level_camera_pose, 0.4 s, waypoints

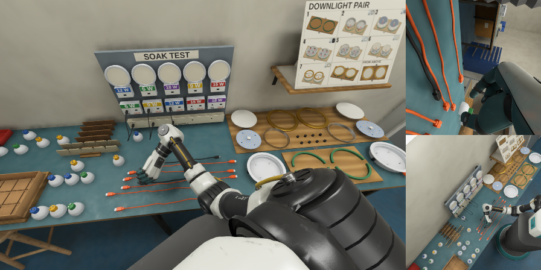R -261 647 314, -83 56 -8, 10 1 -99, 14, tips 15 26 125, 15 67 125, 6 43 74, -10 40 66, -22 39 59. Base. Head -36 50. Camera 717, 0 77 64, 100 0 0
R435662328417556492510501401014t500500500i500500500m500500500r500500500l500500500 B500500500 E500500

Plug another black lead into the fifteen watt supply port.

R436662329417556492510500401014l501500499
